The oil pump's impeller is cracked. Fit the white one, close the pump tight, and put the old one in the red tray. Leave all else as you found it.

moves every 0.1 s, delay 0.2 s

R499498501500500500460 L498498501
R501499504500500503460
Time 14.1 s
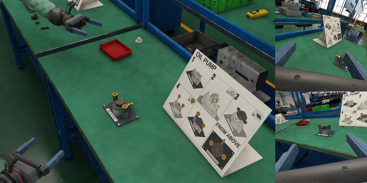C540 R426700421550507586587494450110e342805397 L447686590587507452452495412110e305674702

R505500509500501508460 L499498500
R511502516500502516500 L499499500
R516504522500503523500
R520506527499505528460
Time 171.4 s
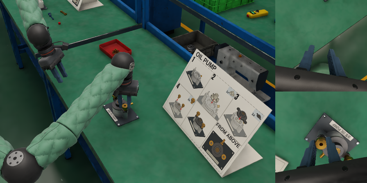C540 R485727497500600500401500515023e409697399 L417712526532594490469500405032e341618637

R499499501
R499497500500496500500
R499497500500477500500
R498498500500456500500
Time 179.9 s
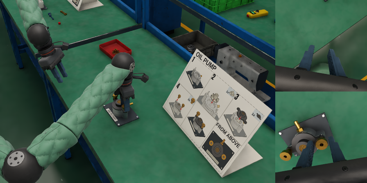C540 R485728497500600500546500411034e409698399 L417712527532594490469500405032e341617636

R499498501500441500500
R498497500500440500500
R498498500500441500500
R499498501500440500500
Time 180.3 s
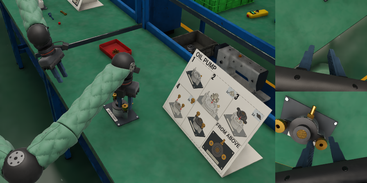C540 R485727497500600500597500474034e409697399 L417712527532594490469500405032e341617636

R499498501500442500500
R499498501500441500500e503501505
R498498500500442500500
R498497500500441500500
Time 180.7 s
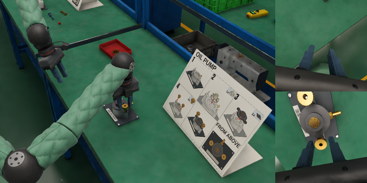C540 R485727497500600500584500555034e409698399 L417712527532594490469500405032e341617636

R498498501500440500500
R499498501500441500500e503501505
R499498501500440500500 Le507510500
R499497500500445500500
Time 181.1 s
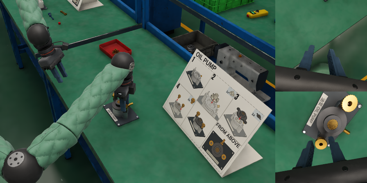C540 R485727497500600500516500599034e409698399 L417712527532594490469500405032e341617636

R499498501500465500500
R499497501500485500500
hold
R498499500499500500466
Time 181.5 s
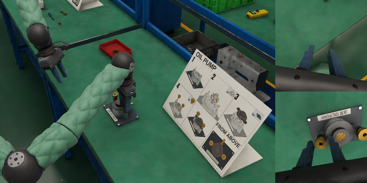C540 R485727497500600500447500585034e409698399 L417712527532594490469500405032e341618637

hold
hold
hold
R499498501501504500500
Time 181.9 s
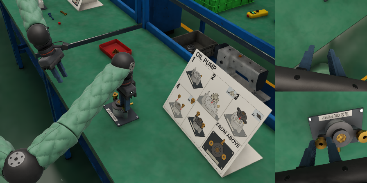C540 R485727497500600499445500583024e409698399 L417712527532594490469500405032e341618636

R499498501501524499500
R499498501500545499500e503500505
R499498501500557500500
R499498501500558500500
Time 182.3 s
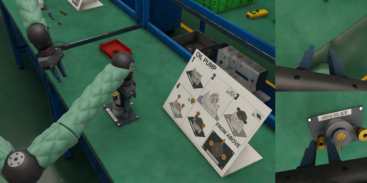C540 R485727497500600500455500589023e409699399 L417712527532594490469500405032e341618637

R499498501500559499500
R499498501500560499500e502501503
R499498501500558499500
R499498501500558500500
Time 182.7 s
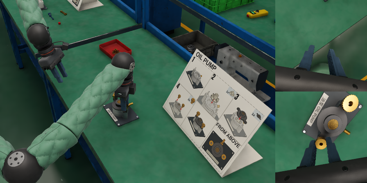C540 R485727497500600500535500594023e409698399 L417712527532594490469500405032e341618637

R499498501500560500500
R499498502500560499500e502501504
R499498502500560499500
R499498501500559500500
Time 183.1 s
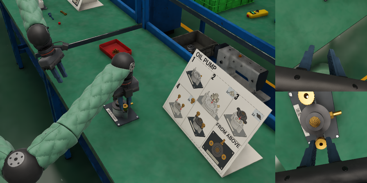C540 R485727497500600500593500537023e409698399 L417712527532594490469500405032e341617636

R499498501500558500500
R499498501500558499500e503499505
R499498501500558499500 Le506505498
R499498501500559500500
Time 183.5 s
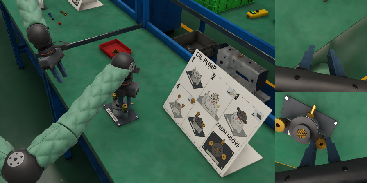C540 R485727497500600500589500455023e409698399 L417712527532594490469500405032e341618637

R499498501500560500500
R499498501500560500500
R499498502500559500500
R499498502500559500500
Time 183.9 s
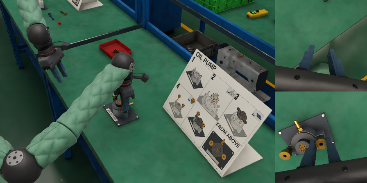C540 R485727497500600500527500404023e409697399 L417712527532594490469500405032e341618636

R499498502500559500500
R499498501500559500500
R499498501500559500500
R499498501500559500500e503500505
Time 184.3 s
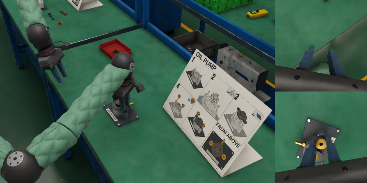C540 R485727497500600500446500416023e409698399 L417712526532594490469500405032e341618636

R499498501500559500500
R499498501500555500500
R499498501500537500500
hold
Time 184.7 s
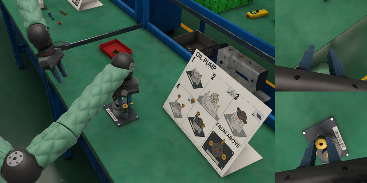C540 R485727497500600500402500483023e409697399 L417712527532594490469500405032e341618637

hold
R499498502500500500500
hold
hold
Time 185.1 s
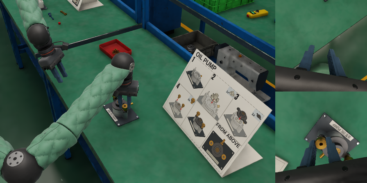C540 R485727497500600500401500515023e409698399 L417712527532594490469500405032e341618637

R499498501500499500511
hold
hold
hold
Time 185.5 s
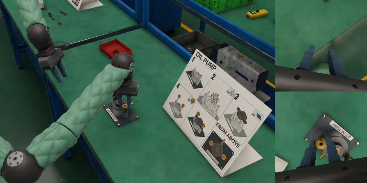C540 R485727497500600500401500515025e409698399 L417712527532594490469500405032e341618637

R498498500500496500500
R498498500500477500500
R498498500500456500500
R499498501500443500500
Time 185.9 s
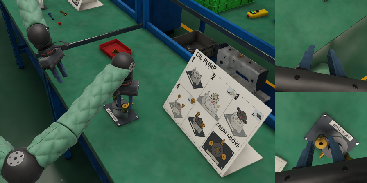C540 R485728497500600500401500511034e409698399 L417712527532594490469500405032e341618637

R499498501500441500500e503500505
R499498501500440499500
R499498500500441499500
R498499500500440500500
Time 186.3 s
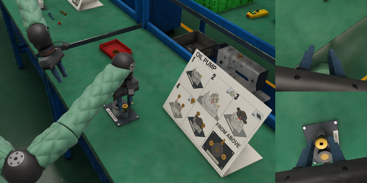C540 R485727497499600500422500438034e409698399 L417712527532594490469500405032e341618636

R498498501500441500500
R499498501500441500500e503500505
R499498501500442500500
R499497500500441500500
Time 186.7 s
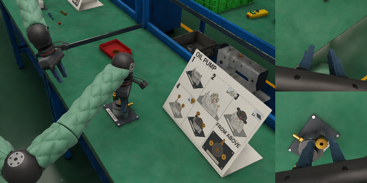C540 R485728497500600500495500400034e409698399 L417712527532594490469500405032e341618636

R498498500500440499500
R499498500500440499500
R499499501500441500500
R499498501500441500500e503501505
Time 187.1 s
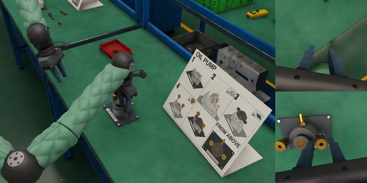C540 R485727497500600500570500429034e409698399 L417712527532594490469500405032e341617636

R498498501500441500500
R498497500500441500500
R498499501500441500500
R499498501500442500500
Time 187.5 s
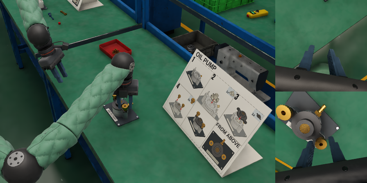C540 R485727497500600500600500506034e409698399 L417712527532594490469500405032e341617636

R499498501500442500500e502500504
R499498500500440500500
R499498500500441500500
R499497501499441500500
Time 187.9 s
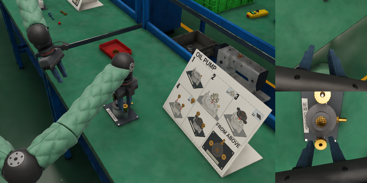C540 R485728497500600500563500578034e409698399 L417712527532594490469500405032e341618636

R498498501499442500500
R498498501500442500500e503501505
R499498500500445500500
R499498500500463500500
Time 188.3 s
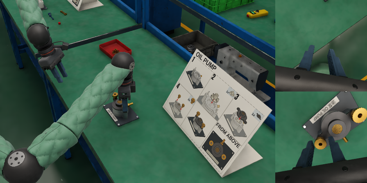C540 R485728497500600500485500599034e409698399 L417712527532594490469500405032e341618636

hold
hold
R499498501500500500466
hold
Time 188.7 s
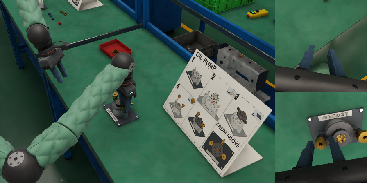C540 R485728497500600500445500584034e409698399 L417712527532594490469500405032e341618636

hold
hold
R498498501500504499500
R498498501500524499500
R498498501500545500500
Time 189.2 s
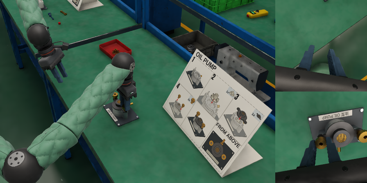C540 R485728497500600500445500583023e409698399 L417712526532594490469500405032e341618636

R498498501500557500500e503500505
R498498501500559500500
R498498501500560500500
R498498501500560500500
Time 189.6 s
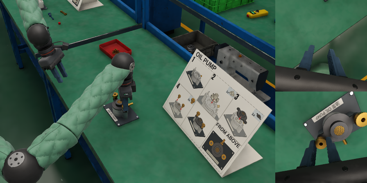C540 R485728497500600500493500600023e409698399 L417712527532594490469500405032e341618637

R498498502500559500500
R498498502500559500500
R498498502500560500500e503499505
R498498502500560500500
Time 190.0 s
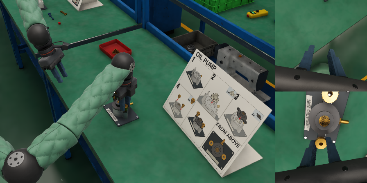C540 R485728496500600500570500572023e409698399 L417712527532594490469500405032e340618637

R498498502500560499500
R499498502500559499500
R499498502500560499500
R499498502500560499500
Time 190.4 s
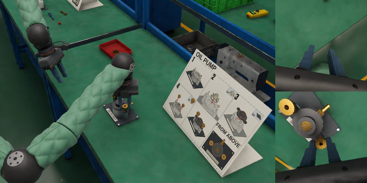C540 R485728496500600500600500497023e409698399 L417712527532594490469500405032e341618637

R499498502500559499500e503500505
R499498502500561499500
R499498502500561499500
R499498502500560499500
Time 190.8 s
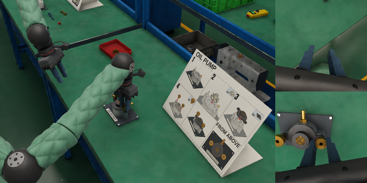C540 R484728496500600500565500424023e409698399 L417712527532594490469500405032e341618637

R499498502500559499500
R500498502500560500500e503499505
R500498501500560500500
R499498501500561499500
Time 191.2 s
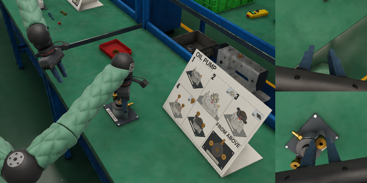C540 R484728497500600500487500401023e409698399 L417712527532594490469500405032e340619637

R499498501499559500500
R499498501499559500500
R499498501500560500500
R499498501500556500500
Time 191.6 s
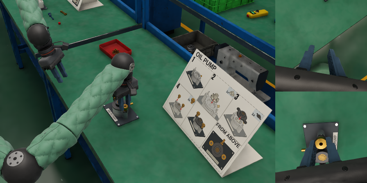C540 R485728497500600500417500444023e409698399 L417712527532594490469500405032e341618637

R499498501500535500500
R499498501500514500500
hold
hold
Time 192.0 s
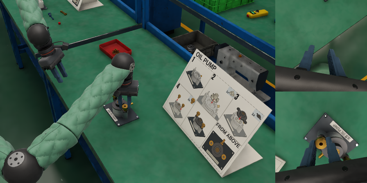C540 R485728497500600500401500513023e409698399 L417712527532594490469500405032e341618636

R499498501500500500511
hold
hold
hold
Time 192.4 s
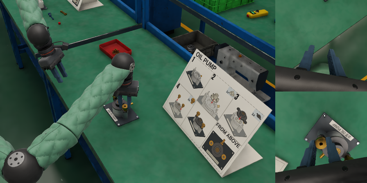C540 R485728497500600500401500516023e409698399 L417712527532594490469500405032e341618636

R498498500500496500500
R498498500500476500500e501499502
R498498500500455500500
R499498501500444499500
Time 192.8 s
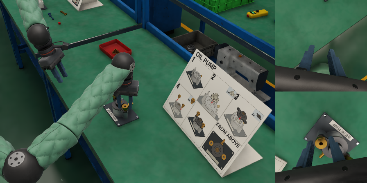C540 R485728497500600500401500511034e409698399 L417712527532594490469500405032e341618636

R499499501500441499500
R499498501500441500500
R498498500499440500500
R498498500500440500500e503501505
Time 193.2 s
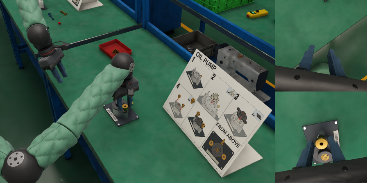C540 R485728497500600500422500438034e409698399 L417712527532594490469500405032e341617636

R499497500500440500500
R499497501500442500500
R499498501500442500500
R499498501500440500500e502501504
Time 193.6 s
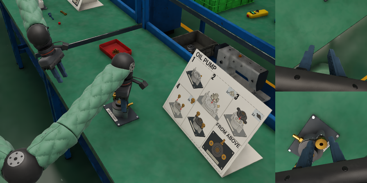C540 R485728497500600500494500400034e409698399 L417712527532594490469500405032e341617636

R499498500500440500500
R498497500500441500500
R498497501500441500500
R499498501500441500500
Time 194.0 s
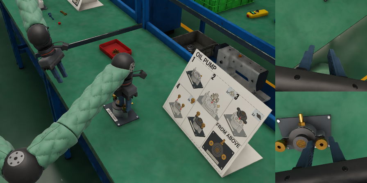C540 R485728497500600500571500430034e409698399 L417712527532594490469500405032e341619636

R499499501500441500500e503501505
R499498500500441500500
R499497500500442500500
R498497500500441500500
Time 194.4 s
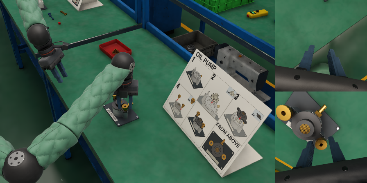C540 R485728497500600500600500506034e409698399 L417712527532594490469500405032e340618636

R498498501500441500500e502501503
R499499501500442500500
R499498501500441500500
R498500500500440500500
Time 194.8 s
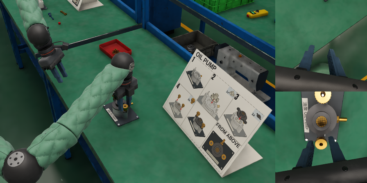C540 R485727497500600500563500578034e409698399 L417712527532594490469500405032e341618636

R499498500500441500500
R499497501500441500500
R499497501499444500500e503500506 Le505506499
R498498501499464500500
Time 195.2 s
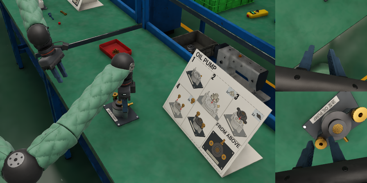C540 R485728497500600500484500599034e409698399 L417712527532594490469500405032e341617636

R498498501500486500500
hold
R499498500500500500466
hold
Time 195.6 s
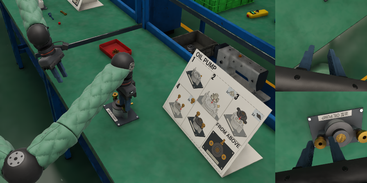C540 R485727497500600500445500583034e409698399 L417712527532594490469500405032e341617636

hold
hold
hold
hold
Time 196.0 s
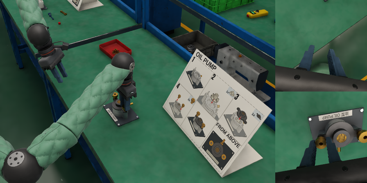C540 R485727497500600500445500583023e409698399 L417712526532594490469500405032e341617636

R498498501500504500500
R498498501500523500500
R498498501500543500500
R498498501500554500500
R498498501500556500500e503501505
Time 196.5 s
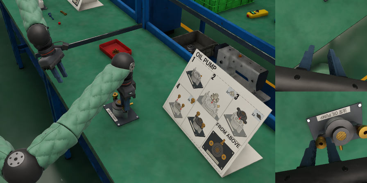C540 R485728497500600500463500593023e409698399 L417712527532594490469500405032e341617636

R498498501500557500500
R498498502500558500500
R498498502500558500500
R498498502500558500500
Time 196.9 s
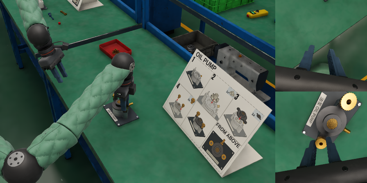C540 R485728497500600500539500592023e409698399 L417712527532594490469500405032e341617636

R498498502500557500500e502499504
R498498502500558500500
R499498502500557500500
R499498502500556500500
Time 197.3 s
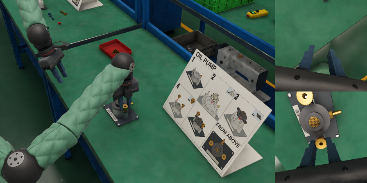C540 R485728496500600500594500535023e409698399 L417712526532594490469500405032e341618636

R499498502500558500500
R499498502500557500500
R499498502500558499500
R499498502500558499500e503499505
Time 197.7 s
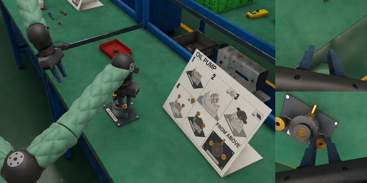C540 R485728496500600500591500458023e409698399 L417712527532594490469500405032e340618636

R499497502500558500500
R499497502500556500500
R499497502500556499500
R499497502500558499500
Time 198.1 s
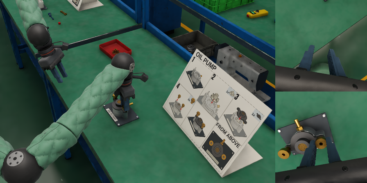C540 R485728497500600500533500406023e409698399 L417712527532594490469500405032e340619637

R499497501500558500500
R499497501500558500500e504500506
R499497501500559500500
R499497502500560499500
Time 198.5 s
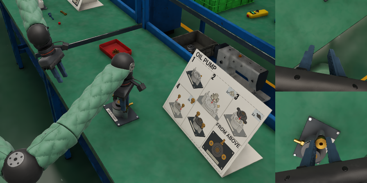C540 R485728497500600500458500409024e409698399 L417712527532594490469500405032e340618637

R499498501500559499500
R499498501500555500500
R499498501500535500500
R499498501500516500500
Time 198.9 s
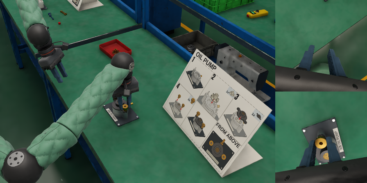C540 R485728497500600500405500469025e409698399 L417712527532594490469500405032e341618636

hold
R499498500
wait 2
R499498500500501500511
hold
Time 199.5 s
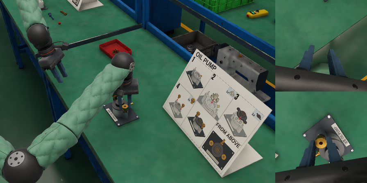C540 R485728497500600500401500490025e409698399 L417712527532594490469500405032e341618636

hold
hold
hold
hold
R498493501
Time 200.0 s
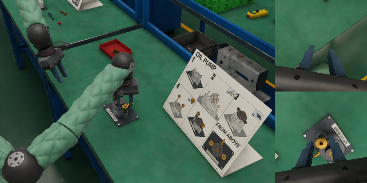C540 R485728497500600500400500491036e409698399 L417712526532594490469500405032e341618636

R498484501e504493507
R496471498500500498534
R492459495500500496500
R483455488501500491500
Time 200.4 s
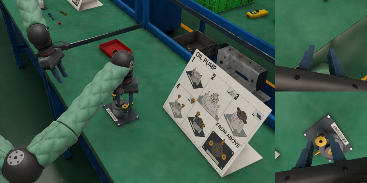C540 R485724497500600500400500491036e409697399 L417712527532594490469500405032e341618636

R474459480502500486500
R468462474503500483500
R468466475502499483500
R472471479502500486500
